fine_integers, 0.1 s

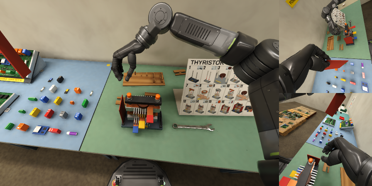R 409 64 270, -38 10 -92, 13 99 6, 11, tips 15 34 124, 21 60 125, 5 60 126, -12 61 122, -28 62 109. L 403 385 454, 1 -1 -100, -48 88 -1, 0, tips 17 -38 125, 26 -50 126, 4 -50 124, -13 -49 122, -27 -49 109. Base. Head 0 48. Camera 105 4 562, 62 0 -79, 0 -100 0
40884,6359,26995,-1552,-27362,-1177,1121,1511,3393,12424,2087,5980,12524,455,6048,12553,-1232,6071,12153,-2766,6248,10895,40326,38514,45373,-7715,30317,-136,0,1683,-3754,12460,2628,-4991,12554,440,-5031,12430,-1309,-4926,12246,-2732,-4922,10935,0,0,0,-1,8369

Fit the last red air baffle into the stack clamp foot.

40855,1088,27529,-2146,-27756,-1078,1756,1511,2793,12424,2087,6530,12524,355,6548,12553,-1233,6621,12153,-2766,6798,10895,39440,33187,44992,-6638,30244,-122,0,1574,-5519,11807,2087,-4369,12311,441,-4784,12279,-1252,-4489,12037,-2704,-4988,10931,7,1,4,18,8369
